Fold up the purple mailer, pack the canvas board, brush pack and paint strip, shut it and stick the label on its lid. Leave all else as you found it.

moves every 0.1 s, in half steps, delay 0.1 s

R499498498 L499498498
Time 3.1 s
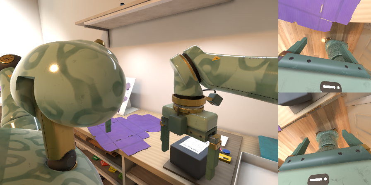C512 R525558325499600500561501421110e559513262 L458568394499600499561500421110e388503380

R499494498 L499494498
R498484497e495488496 L499484498e501478487
R496472498502500499500e491474494 L498472497502500499500e502458482
R495460496e484462492 L495460496e500446483
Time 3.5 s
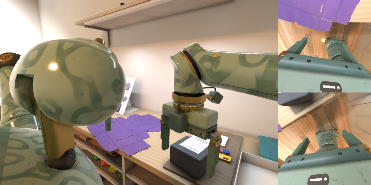C512 R525556325499600500561501421110e559512262 L458566394499600499561500421110e388501379

R495452496e481454491 L496452498e501442484
R499444498e479450491 L499444498e500444486
R500444500e479450491 L499444498e499448488
R499450498e480452490 L499452498502500499500e501446487
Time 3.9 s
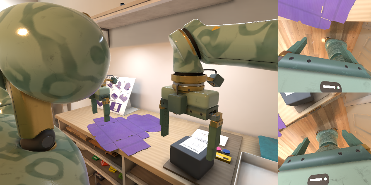C512 R524545325500600501561501421110e555503260 L457555394500600500561500421110e388490376

R499458498e481456491 L499456498e501450492
R500458500e483456493 L500456500e503452493
R498458501e483458493 L500458500e503452493
R499458498e483458493 L499460498e503452493
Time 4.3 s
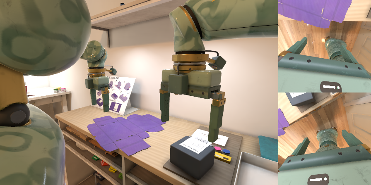C512 R524535325500600501561501421110e551493258 L457546394500600500561500421110e388479374

R499458498e483458493 L499458498e503454493
R500460500e484458494 L500460500e502456496
R500462500e484460494 L500462500e503456498
R500460500e484458494 L500458500e503456498
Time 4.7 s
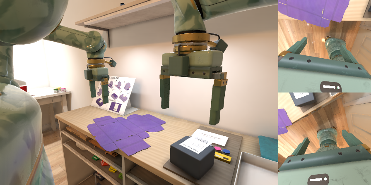C512 R524527325500600501561501421110e547484257 L457537394500600500561500421110e389469372

R500458500e484458494 L500458500e503456498
R500458500e484458494 L500458500e505456497
R500458500e485458496 L500458500498500501500e505456497
R500464500e486460498 L502464499e506458501
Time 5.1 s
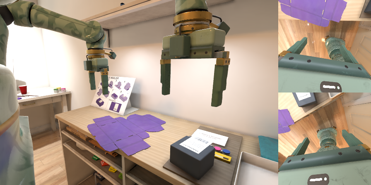C512 R524518325500600501561501421110e544475256 L457529394500600500561500421110e390459372

R501474502500500500500e489464498 L503474500e505462504
R503486500 L501486502e504476502
R503496500498500501500 L501496502
hold
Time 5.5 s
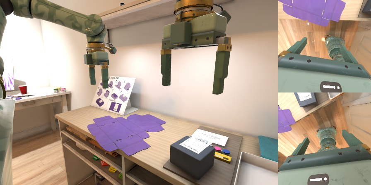C512 R525514325499600500561501421110e542468255 L458524394499600499561500421110e392452372

hold
hold
hold
hold
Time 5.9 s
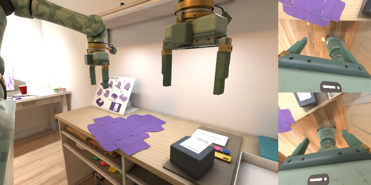C512 R525514325499600500561500421110e541468255 L458524394499600500561500421110e391452372

B502503502
B505508504
B508513506
B510517508
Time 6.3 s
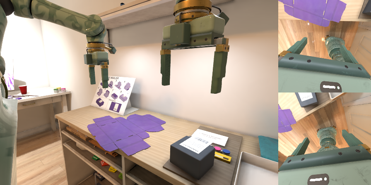C512 R524514328499600500562501421110e541468258 L457524396499600500562500421110e391452374

B513520511
B515524513
B517528514
B519531515
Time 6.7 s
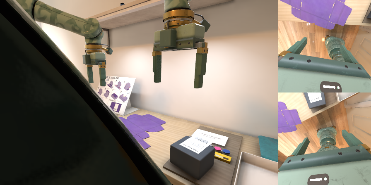C512 R521514343499600500564501423110e540468271 L451524408499600500564500423110e386452382

B521533517
B522535518
B523537519
B524539520
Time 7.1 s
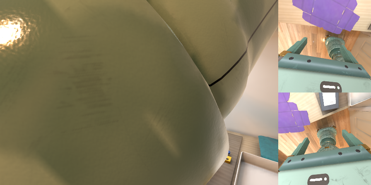C512 R515514364499600500568501427110e538468293 L442524426499600500568500427110e379452396

B524540521
B524540521
B524540520
B524539519
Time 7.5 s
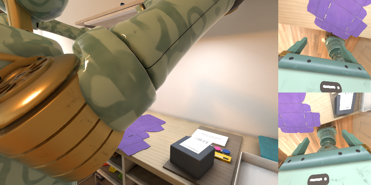C512 R506514389499600500572500431110e533468319 L429524447500600499572500431110e368452413

B524538519
B522536519
B521534518
B519532516
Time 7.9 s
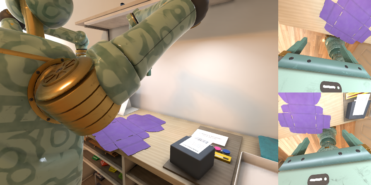C512 R496514412499600500576500435110e528468344 L416524466500600499576500435110e357452428

B518529514
B516525513
B513521511
B511517509
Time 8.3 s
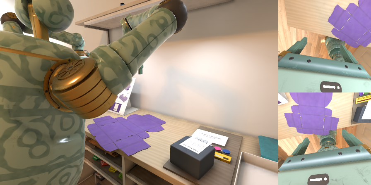C512 R488514429499600500579500438110e522468363 L406524479500600499579500438110e348452440

R499498496 B508514507
B506509505
B503505502
hold
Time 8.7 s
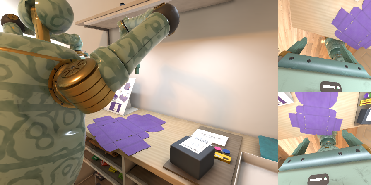C512 R484514436499600500580500440110e519468373 L401524485500600499580500440110e344452446

hold
hold
hold
hold
hold
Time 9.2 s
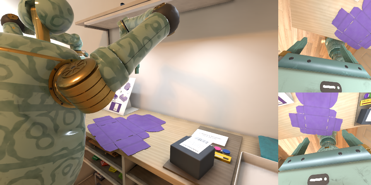C512 R484514436499600500580500440110e519468373 L402524484500600499580500440110e344452446

hold
R497500500
R491504501501502504500
R482506503501504509500e503504500
R474510504502506513500e503504500
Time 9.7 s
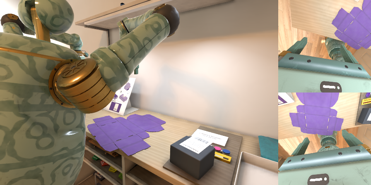C512 R483515436497600500579502439110e519468373 L402524484500600499580500440110e344452446

R463512507504508519500e504506502
R454514508503510525500e506512505
R445512510502514530500e507516507
R434510511501518536500e507516507
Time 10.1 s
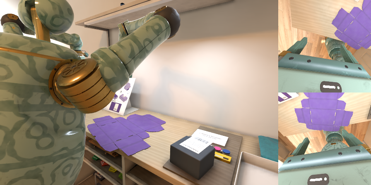C512 R475517438482598503574515434110e520470374 L402524484500600499580500440110e344452446

R425506512499522543500e509518506
R418500512495528548500e512522506
R413494513491534553500e513526508
R410482518486540559500e513528508
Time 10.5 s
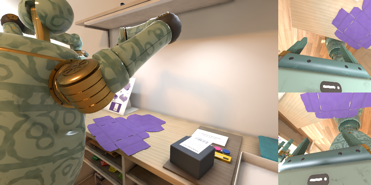C512 R459518441454588506553533422110e522473375 L402524484500600499580500440110e344452445

R410470522479546567500e511528509
R415458526471552570500e513528505
R426448534464556573500e515534507
R440444543454560577500e515540507
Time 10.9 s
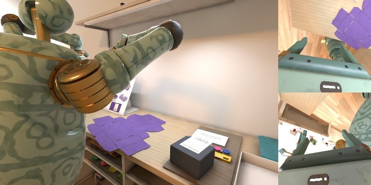C512 R441511446421560516505532405110e524479377 L402524484500600499580500440110e344452446

R461444555447564580500e515536507
R482450564436566583500e513536505
R504462571428568581500e513538505
R526482577422568580500e513542505
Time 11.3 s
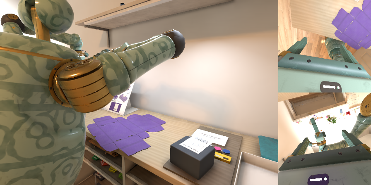C512 R434501459411521539456479412110e526485379 L402524484500600499580500440110e344451446

R544508579418570581500
R558534574412570580500
R568564560410570577500
R571592545411570571500
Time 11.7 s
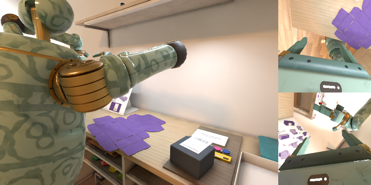C512 R444505474432509572459413472110e529494380 L402524484500600499580500440110e344452446

R572616525409570565500
R566630499412568559500e505540504
R560640474411566551500e506540501
R553642450415564543500e506532498
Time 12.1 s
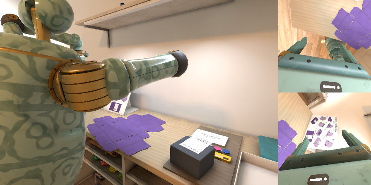C512 R458530478462537585508410543110e530502380 L402524484500600499580500440110e344452446

R546636430418562534500e503528500
R536628413421558524500e503530500
R527612404427552518500e501528502
R523596395432548512500e500524500
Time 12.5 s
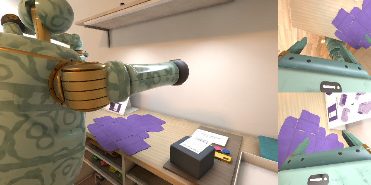C512 R467558462482575564551452571110e531509380 L402524484500600499580500440110e344452446

R517580394437540505500e500522500
R515564398444534501500e500520500
R511550406452530498500e498520501
R510538414458524496500e498518501
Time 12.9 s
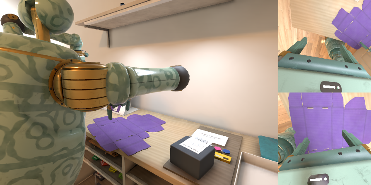C512 R471575439493596527575487565110e532516379 L402524484500600499580500440110e344452446

R510526424464518494500e498514501
R508520435469514495500e498512501
R505514449477512495500e498510501
R505508462482508496500e498508501
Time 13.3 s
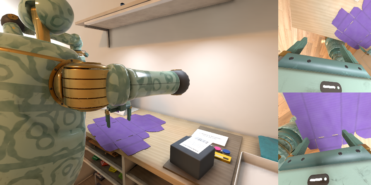C512 R473579426498600508581497559110e532518379 L402524484500600499580500440110e344452445

R504504475488504497500e498504501
R502502486493502497500e498502501
hold
hold
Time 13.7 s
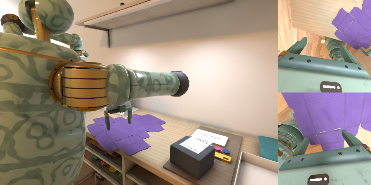C512 R473580421500600500583500556110e532519379 L402524484500600499580500440110e344452445

hold
L497500500
L491500501
L482498506499502496500
L470500509500504493500
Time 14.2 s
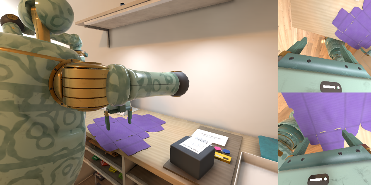C512 R473580421500600500583500556110e532519379 L401524485500600499580500440110e343452445

L458504510500508490500
L453510509500510490500
L450516509499512488500
L451526508497516485500
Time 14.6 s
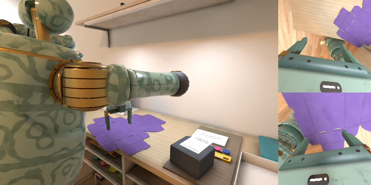C512 R473580421500600500583500556110e532519379 L391526487509600499575492434110e329461445

L455538505496522484500
L466548500497528482500e435594512
L482556496499534481500e442608519
L501564492500540480500e457618526
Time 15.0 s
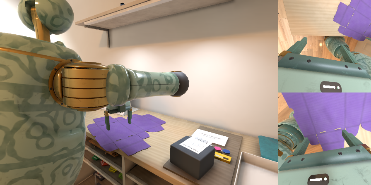C512 R473580421500600500583500556110e532519379 L384536487522597493558481421110e314481447

L521570488500544480500e474626533
L543574484500548480500e496628542
Re500498500 L564576479502552482500e519624550
L582578473501554484500e541620557
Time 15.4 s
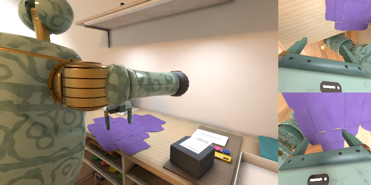C512 R473580422500600500583500556110e532519379 L391550485532594485528475407110e311501453

L593578468502554489500e563608561
L601576462504554495500e584594563
L606568456506556498500e598576561
L608558452511558502500e611552558
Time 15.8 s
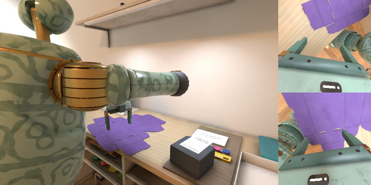C512 R473580422500600500583500556110e532519379 L411566478530592474487477404110e324524466

L603548448516556506500e615536550
L594540450520556508500e617520544
L582530453523554508500e610506534
L570522460525550507500e602494525
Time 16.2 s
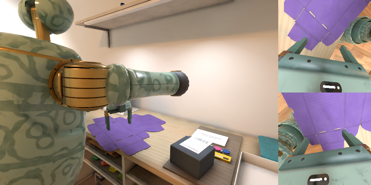C512 R473580421500600500583500556110e532519379 L432576467514596476449486415110e349533477

L560516467525544507500e592486518
L549512475525538507500e583484512
L540508481522532506500e569482507
L530506486519526506500e552484504
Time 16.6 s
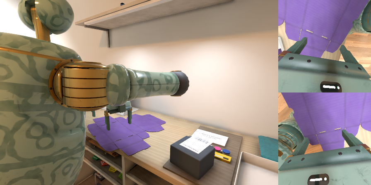C512 R473580421500600500583500556110e532519379 L444579461503600491425496434110e369531481

L519502489515520504500e538486502
L511500495508512501500e523490501
L505498497
hold
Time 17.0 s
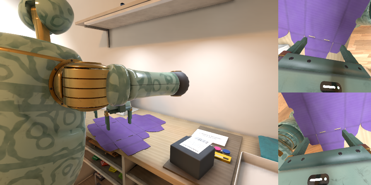C512 R473580421500600500583500556110e532519379 L448580460500600500417500444110e378528482

L499500498500500500500
hold
R499500498500500500460 L499500498500500500460
R497516500500502500460 L496516498502500499460
R493540500500504500460 L490540497502502499460
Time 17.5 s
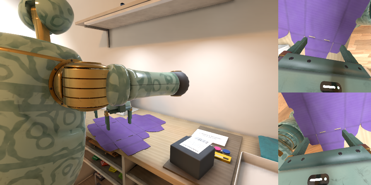C512 R473580421500600500583500556102e532519379 L448580459500600500417500444096e378527482

R494554502500502500460 L490554497501502502460
R497556500500500500460 L493556497501502502460
R499548498500500500468 L499548498500500500470
R500538500 L499538498
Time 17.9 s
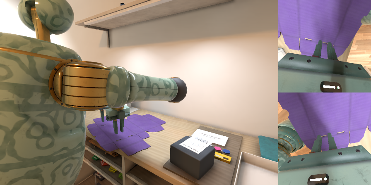C512 R473590422500600500584500555022e530526379 L446590459500600500416500445019e377534480

R500528500 L500530500
R500522500 L500522500
R504514499501498502500 L503514498
R513508501500494500500 L507510495500496500500
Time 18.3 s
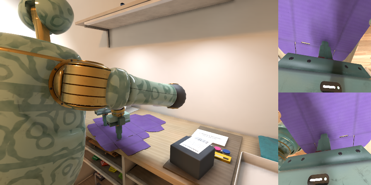C512 R473597422500600500584500555000e530531378 L446597459500600500417500445000e377538479

R527508503500490500500 L513510491500490500500
R543508506500486500500 L520510486500484500500
R553508506500482500500 L526510484498480501500
R557508508500480500500 L529510482498478501500
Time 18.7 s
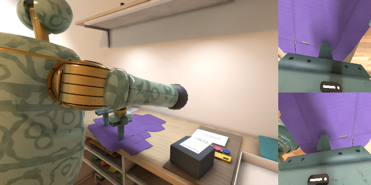C512 R476597422499600500580501560000e531531376 L448596458500600501420501440000e379538479

R557508508500478500500 L529510482500478500500
R557508508502478499500 L529510482499480498500
R549508507499482498500e510512476 L526510484499482498500
R538508505499488498500e506512484 L521510488500486500500
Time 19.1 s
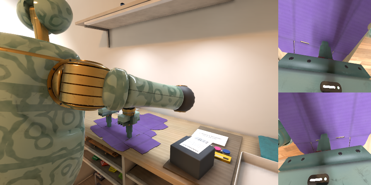C512 R487597424499600500570500572000e535532370 L453596455500600501430500429000e385538478

R522504504e503504490 L513506491
R511500502 L507500495
R510482480499498498500 L483484497
R513460449498498497500 L451460501501498502500
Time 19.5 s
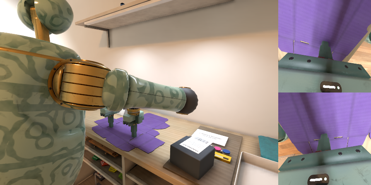C512 R492597424500600499566501575000e536532368 L456596453500600501434500424000e388537478

R518456423495500493500 L423456506506498505500
R522474408493500490500 L405474509510500510500
R524490404489500488500 L399490511509500513500e435480509
R524492404488500487500 L399492511510500515500e433484506
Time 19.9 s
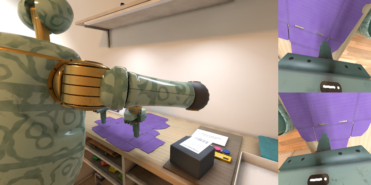C512 R496590410504600497565500576000e542526358 L442590454497600505435501424000e377531481

R517492431491500491500 L429494507e454486501
R507496465495500496500 L467496502502500506500e480490500
R503500490
hold
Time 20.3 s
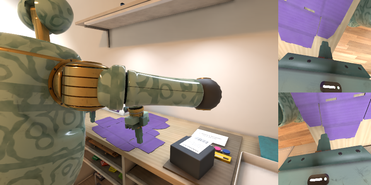C512 R499589396510599492565500576000e544523350 L427589456490599509435501424000e367528482

R499500498 L498500501
R481518491500510500500 L497516512501508502500
R457542481500520500500 L497542527501520502500
R458550483500518500500 L497550524500520500500
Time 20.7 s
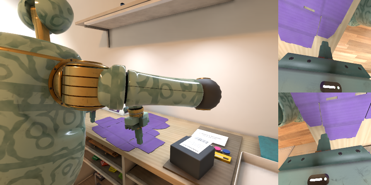C512 R498591395510599491567500574000e544523351 L427590457489599509433500425000e367529481

R477540492 L498540511
R495524496 L500522500
R499516498 L500514497
hold
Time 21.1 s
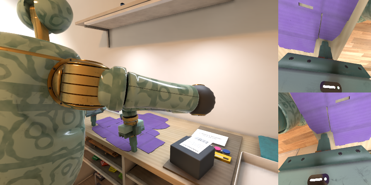C512 R493597394510599491573499569000e542528354 L427597460491599511427501432000e365534480

hold
R490512507 L514512482
R484510512 L526508471
R483508514 L526502471
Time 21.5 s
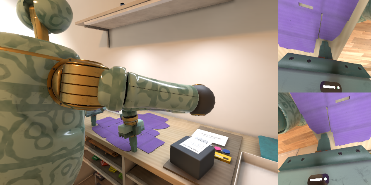C512 R493597394510599490573499569000e542528355 L427597460490599511427500432000e366534480

L517492483
L516480481494500495500
L516468478491500491500
L520462473485500486500
